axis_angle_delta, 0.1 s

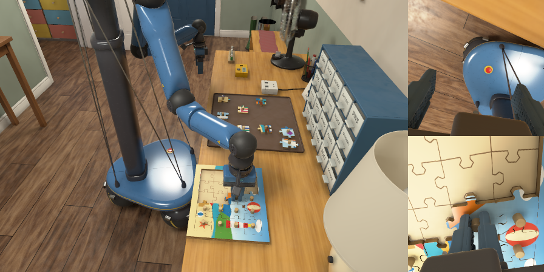R 309 -635 29, 0 0 -100, 99 -16 0, 11. L 290 250 52, 0 0 -100, 0 -100 0, 94. Base. Camera 130 -1174 750, 10 76 -64, 99 -13 0

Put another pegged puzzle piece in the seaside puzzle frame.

right position: -0.1 0.0 -0.1; rotation: 0.72 0.67 -0.21 0.1; gripper: 2.8
left position: 0.0 0.0 0.0
base: 0.0 0.0 0.0
